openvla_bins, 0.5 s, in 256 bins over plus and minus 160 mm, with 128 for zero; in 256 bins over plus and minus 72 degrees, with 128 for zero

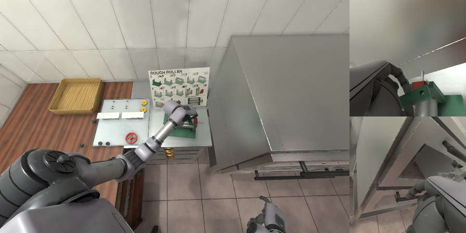R 369 411 600, 0 45 89, 69 -65 33, 62, tips 15 -6 124, 25 99 125, 5 44 74, -11 40 66, -27 37 59. L 93 16 873, 3 44 90, -90 40 -17, 8, tips 15 -29 108, 22 -60 110, 5 -45 63, -12 -42 56, -28 -40 52. Base. Head 43 63. Camera 939, 0 -45 -89

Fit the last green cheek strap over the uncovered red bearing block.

128 128 128 128 128 128 166 128 128 128 128 128 128 128 128 128 128 128 128 128 128 128 162 127 129 129 144 158 0 128 128 128 128 128 128 128 128 128 128 128 128 128 128 128 128 128 128 128 128
